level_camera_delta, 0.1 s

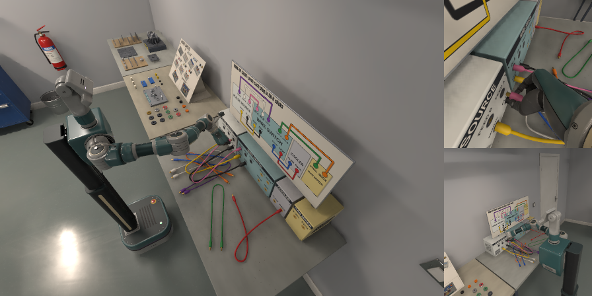R 47 1002 925, 41 82 39, 48 17 -86, 6, tips 18 31 124, 15 60 126, 7 45 62, -11 43 56, -22 42 51. Base. Camera 1979, 0 76 65, 100 -1 0

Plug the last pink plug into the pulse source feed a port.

R504501503500500500494t501520493i503480493m500499500r500500500l501500500 B500500500
